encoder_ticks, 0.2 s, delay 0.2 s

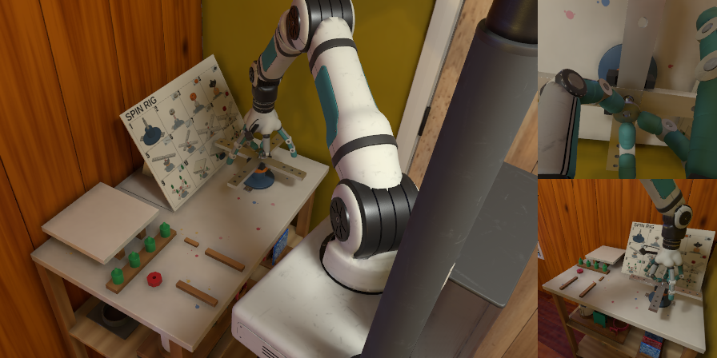R joints 36 54 82 0 44 0, 564 -362 104, 0 0 -100, 81 -59 0, 21, tips 0 -19 132, 96 -31 142, 11 15 133, -11 15 132, -93 -30 143. Torso joints 781. Base. Camera -114 534 952, 44 -62 -65, -78 -62 7
2456,2668,2977,2052,2545,2051,21,0,-19,132,96,-31,142,11,15,133,-11,15,132,-93,-30,143,781,0,0,2048

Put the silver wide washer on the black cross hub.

2455,2673,2974,2052,2543,2051,6,0,-16,130,94,-31,143,9,12,131,-8,13,130,-93,-30,143,781,0,0,2048
